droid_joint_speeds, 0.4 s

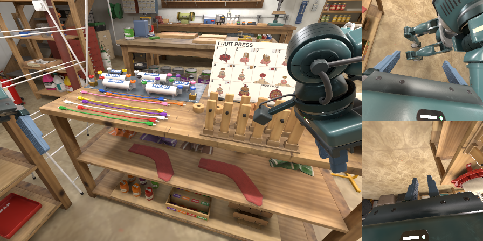R joints 138 43 -119 121 -69 107 -21, 348 -264 175, -2 -50 -87, 100 -6 0, 24. L joints 68 77 -40 109 -36 111 -49, 286 284 210, -39 -59 -71, -92 31 25, 110. Torso joints 216. Base. Head 2 33. Camera 118 3 404, 84 3 -55, 3 -100 0

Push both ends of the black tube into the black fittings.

[0.01, 0.00, 0.00, 0.00, 0.01, 0.00, 0.00, 0.78, 0.79, -0.37, -0.99, -0.08, -0.59, -0.06, 0.00, 0.00, -0.003, 0.000, 0.000, 0.000, 0.00, 0.00]
